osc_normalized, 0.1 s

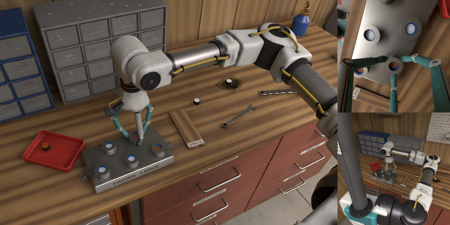R 554 64 52, 0 0 -100, 97 -26 0, 35, tips 0 -24 198, 20 12 199, -21 13 199. Camera 64 313 725, 56 -42 -72, -57 -82 4

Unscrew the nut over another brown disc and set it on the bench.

[-0.001, 0.001, 0.003, 0.001, 0.000, 0.342, 0.76, 0.000, 0.000, 0.000, 0.000, 0.000, 0.000, 0.000, 0.000, 0.000]
